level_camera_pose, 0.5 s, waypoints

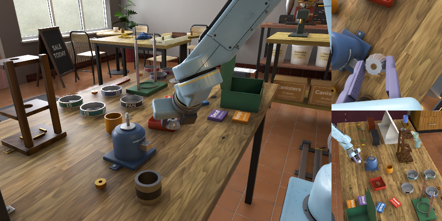R 34 282 600, -14 79 59, 98 1 22, 36. Camera 401, 0 39 92, 100 1 0
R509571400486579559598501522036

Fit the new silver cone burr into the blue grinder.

R480559406465579550582501557025
